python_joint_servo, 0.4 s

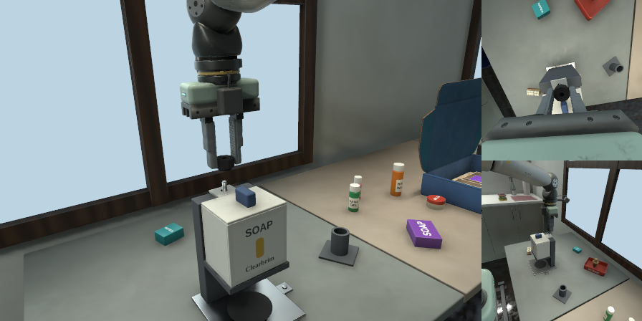R joints 8 10 25 99 -5 72 -156, 478 107 253, 0 0 -100, -10 -99 0, 31. Torso joints 411. Camera 38 348 413, 81 -50 -31, -54 -84 -4
arm.servo_j([0.148, 0.169, 0.442, 1.727, -0.080, 1.259, -2.725])
arm.gripper.move(0.031)
torso.move(0.411)

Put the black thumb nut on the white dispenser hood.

arm.servo_j([0.145, 0.177, 0.452, 1.763, -0.084, 1.225, -2.774])
arm.gripper.move(0.000)
